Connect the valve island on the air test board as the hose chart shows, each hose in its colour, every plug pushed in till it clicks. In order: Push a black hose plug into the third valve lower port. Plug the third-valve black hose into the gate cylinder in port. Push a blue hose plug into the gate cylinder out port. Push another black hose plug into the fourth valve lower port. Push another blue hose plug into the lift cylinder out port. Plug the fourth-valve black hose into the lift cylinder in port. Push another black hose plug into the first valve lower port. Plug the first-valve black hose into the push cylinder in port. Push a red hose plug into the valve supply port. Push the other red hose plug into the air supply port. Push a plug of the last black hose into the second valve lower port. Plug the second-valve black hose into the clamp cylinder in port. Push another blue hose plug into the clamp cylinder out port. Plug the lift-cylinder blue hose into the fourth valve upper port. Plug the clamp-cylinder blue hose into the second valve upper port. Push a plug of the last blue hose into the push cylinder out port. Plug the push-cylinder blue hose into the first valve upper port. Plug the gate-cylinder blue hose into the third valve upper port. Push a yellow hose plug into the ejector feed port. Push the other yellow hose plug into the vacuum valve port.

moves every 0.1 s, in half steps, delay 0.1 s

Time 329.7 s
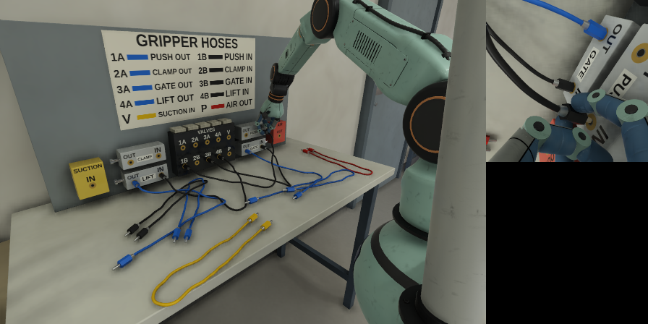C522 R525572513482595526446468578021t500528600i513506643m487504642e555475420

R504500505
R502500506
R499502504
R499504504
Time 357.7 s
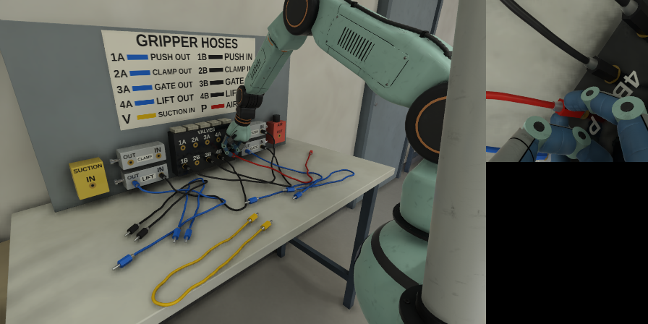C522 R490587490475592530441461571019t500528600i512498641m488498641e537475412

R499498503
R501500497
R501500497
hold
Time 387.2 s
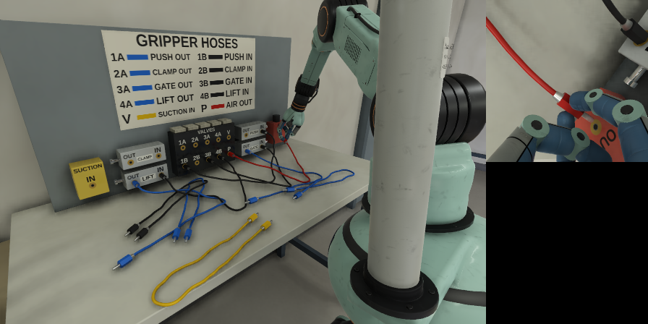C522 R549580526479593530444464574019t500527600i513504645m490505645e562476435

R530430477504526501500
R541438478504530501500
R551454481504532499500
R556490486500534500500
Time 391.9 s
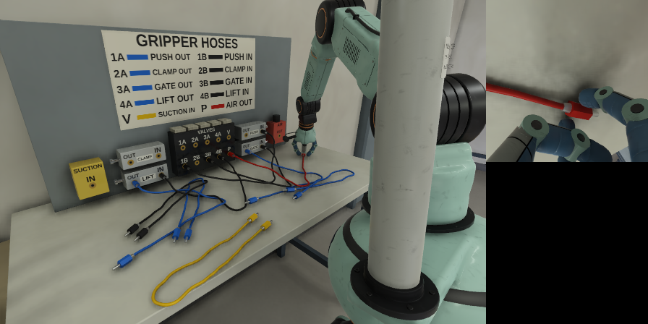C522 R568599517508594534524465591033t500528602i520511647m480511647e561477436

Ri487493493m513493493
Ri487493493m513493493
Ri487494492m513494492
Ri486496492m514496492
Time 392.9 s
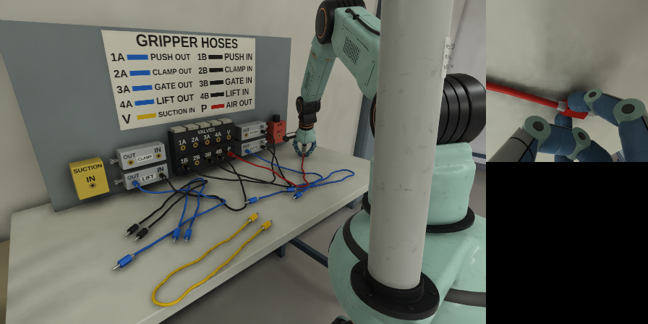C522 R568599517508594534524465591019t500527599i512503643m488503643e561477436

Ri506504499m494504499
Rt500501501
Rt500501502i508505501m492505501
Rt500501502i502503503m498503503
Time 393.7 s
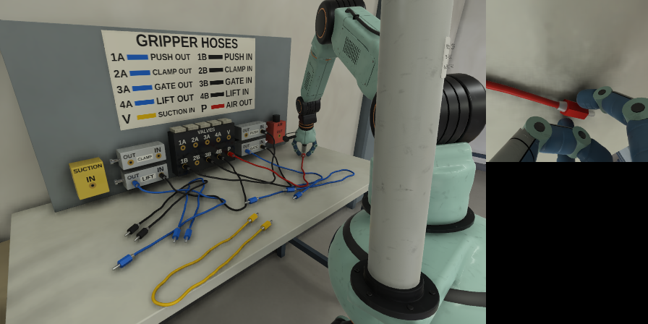C522 R568599517508594534524465591029t500528601i518509645m482509645e561477436

Ri500501501
hold
Rt500501501
hold
R500502500t500501502
R500504500t500500502
Rt500500502
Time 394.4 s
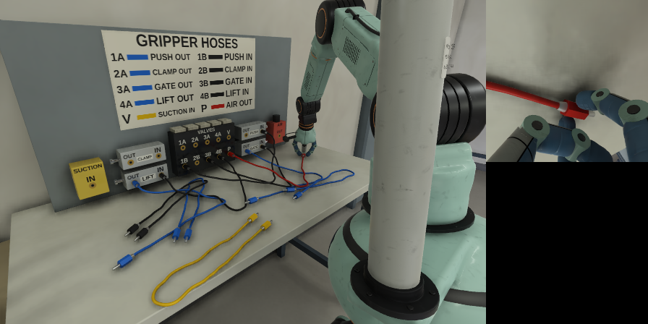C522 R568599517508594534524465591028t500528601i516510646m483510647e561478436

hold
hold
Ri494496501m499500500
Ri487492493
Ri487492493m510494496
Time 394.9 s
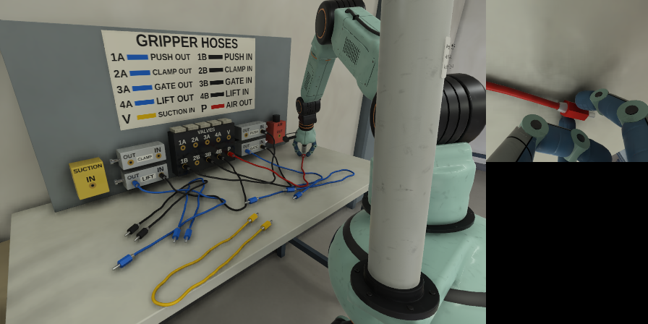C522 R568599517508594534524465591027t500528603i514509647m483510647e561478436

Ri495497500m513493493
Ri487494491
Ri485496491
Ri484497490m510496495
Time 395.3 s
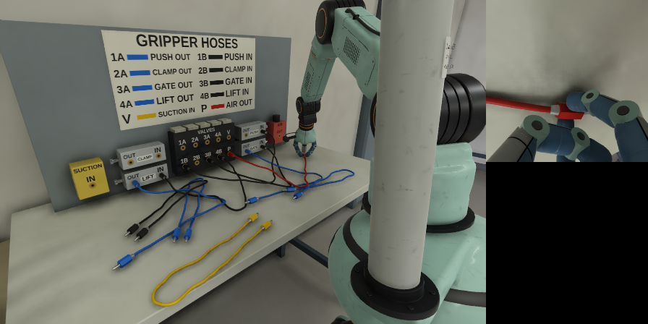C522 R568599517508594534524465591021t500528603i510501644m485506645e561478436

Rt500500499i487500494m511498496
Rt500500498i488501495
Rm512497495
Ri489501495
hold
Rt500500502i507504500m494503500
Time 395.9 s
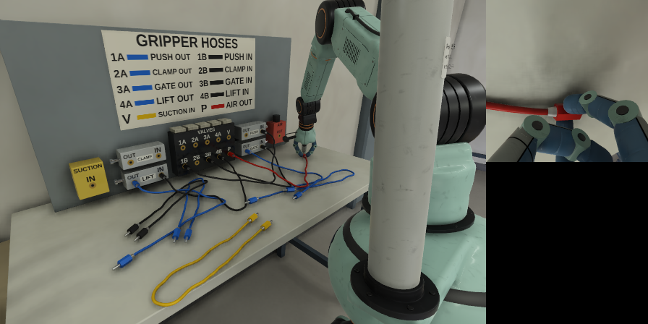C522 R568599517509594534524465591020t500528601i508500642m484506645e561478436

Rt500500501i506504499m494504499
Rt500500498i506504499
Rt500499497i507504500m495503500
Ri509507504m499502502
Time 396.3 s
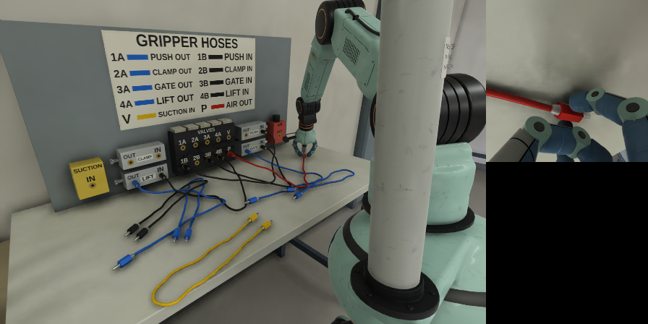C522 R568599517508594533524465591028t500528600i514504641m479510644e561478436

Ri506506505m502501502
Ri502504503
Rt500500501i499502502
Rt500501501i499501501
Rt500501502m501500500
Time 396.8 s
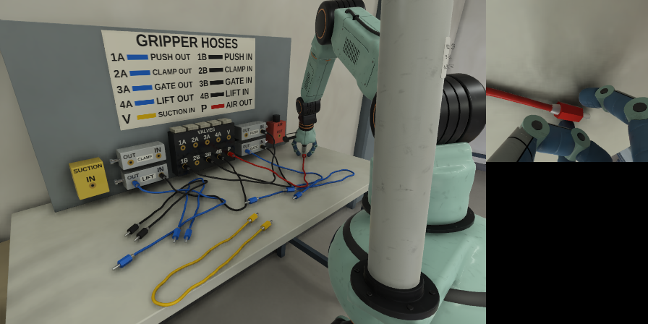C522 R568599517508594534524465591033t500527600i520511646m480511647e561478436

Rt500501502
Rt500500502
Rt500500501
hold
R500500494
R501500489
R502500487
R502500487
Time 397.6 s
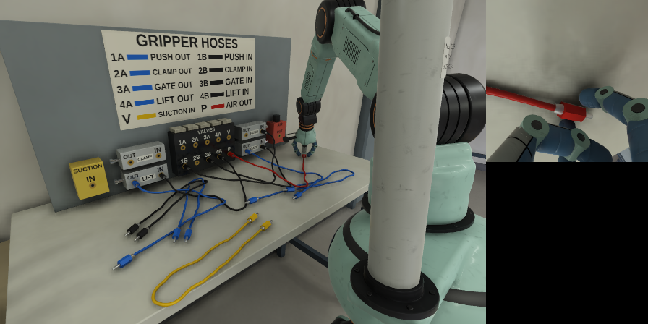C522 R568599516508594534524465591033t500528602i520511646m480511646e561477436

R499500492
hold
hold
hold
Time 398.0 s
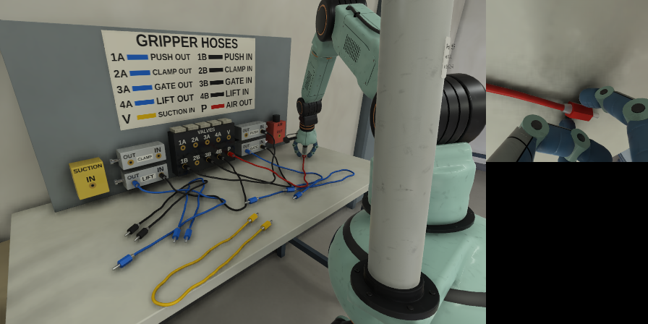C522 R568599514508594534524465591033t500528602i520511646m480511646e561476435

Ri493497501m506496501
Ri487493494m513492494
Ri487493493m513492493
Ri487492493m510494494
Ri486495492m509497496
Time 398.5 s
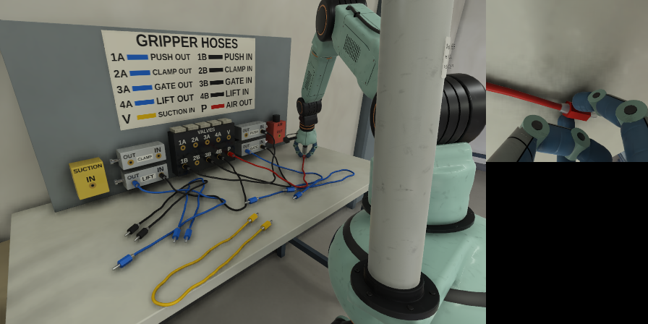C522 R568599514508594534524465591022t500528602i513506644m486506644e561476435

Ri485497492
hold
Rt500500498i488499494m511498496
Rt500499497
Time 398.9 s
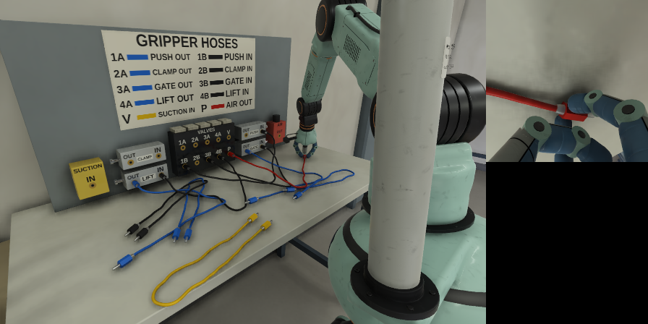C522 R568599514508594534524465591021t500528602i511504642m485504644e561476435

Ri490499495m512498495
hold
hold
R500476500
R500448500500498500500
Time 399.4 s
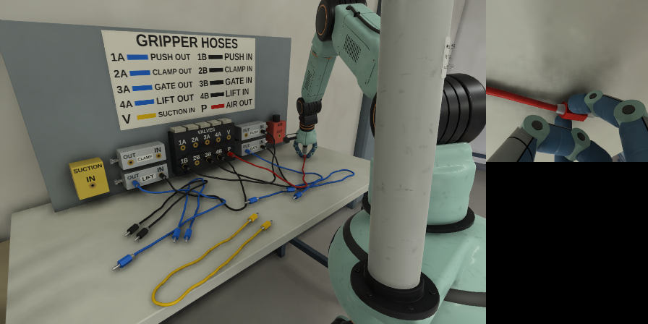C522 R568599514508594534524465591020t500527599i511504642m485504645e561476435

R499420503499484498500
R493404504499466496500
R478404509499450496500
R462414519499438496500
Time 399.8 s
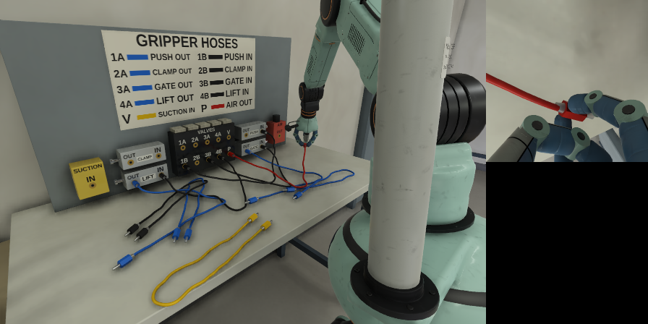C522 R567583514506594534511465593019t500527599i511504642m486503644e562466429

R447444530500430500500
R437478539501428502500
R445526539499432504500
R461562534500442506500
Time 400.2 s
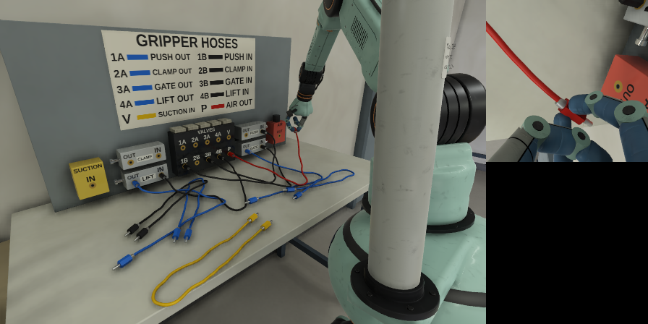C522 R556571520490594533464465587018t500527599i510505642m487502644e562464427

R476568525500464506500
R484554516499484504500
R492530507501494502500
R499512503
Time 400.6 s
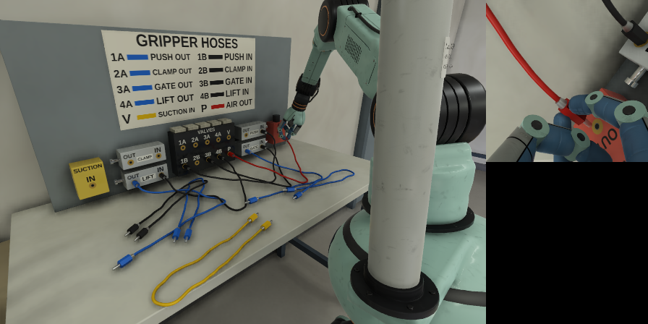C522 R549583526478593528442465573018t500527599i510505642m487502644e562477436

hold
hold
R496496514
R494492525
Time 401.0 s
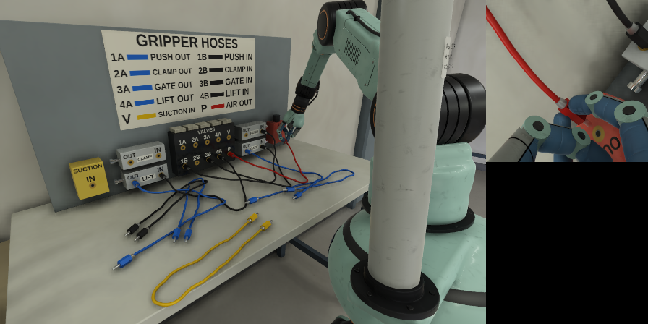C522 R549584526477593528441464572018t500527599i510505642m487502644e562478436

R495496518
R498498507
hold
hold
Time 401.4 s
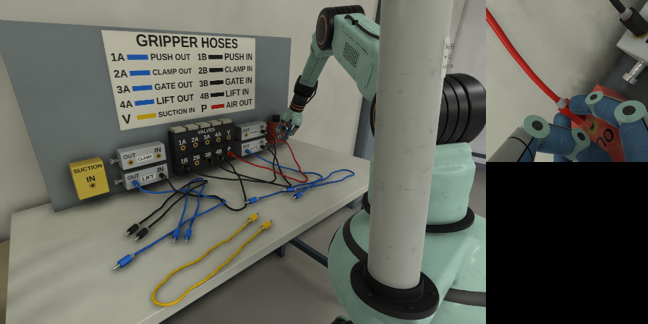C522 R548583530477593528441464573018t500527599i510505642m487502644e562481438

hold
R499502504
R501506508
R501506508
R500502506
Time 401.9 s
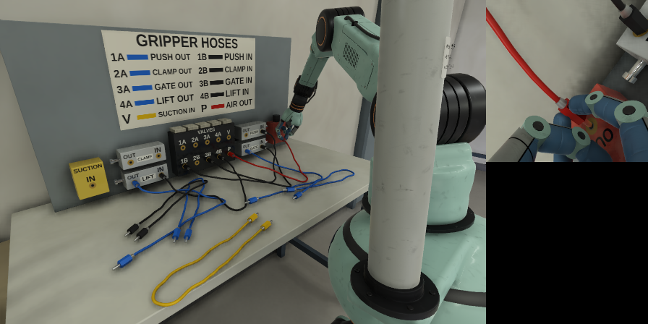C522 R548584531477593528441464573018t500527599i510505642m487502644e562482438

R499502504
R499504504
R499502504
R499502504
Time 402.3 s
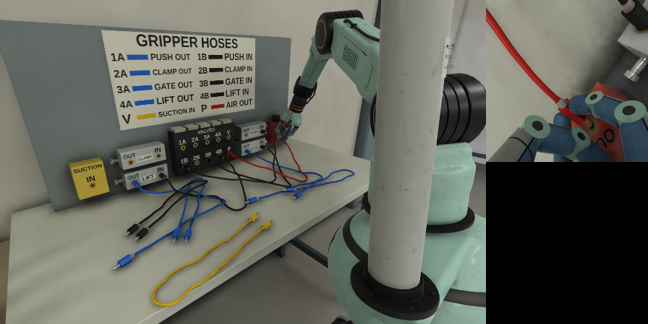C522 R548585532477593528441464573018t500527599i510505642m487502644e562484439

R499502504
R499502504
R499502504
R500500500
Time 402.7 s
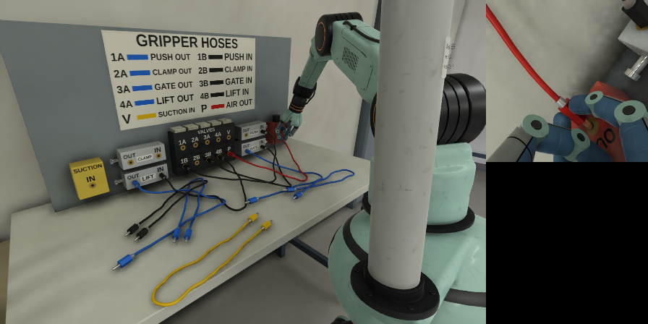C522 R548585533477593528441464573018t500527599i510505642m487501643e562485439

hold
hold
hold
hold
